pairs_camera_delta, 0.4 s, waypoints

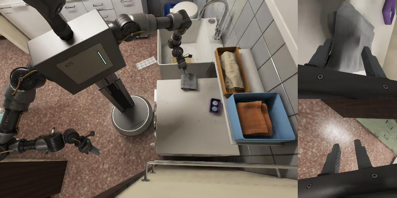R -340 348 906, 51 66 56, 54 27 -80, 28. L 325 -199 1158, 46 86 22, -10 30 -95, 59. Base. Camera 1042, -12 -39 -91

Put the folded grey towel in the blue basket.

R: position x=+0 y=+0 z=+0 | L: position x=+0 y=+0 z=+0 rotation rx=+0.1 ry=+0.0 rz=+0.0 grip=-8 | base forward=+0 left=+0 turn_left=+0.0
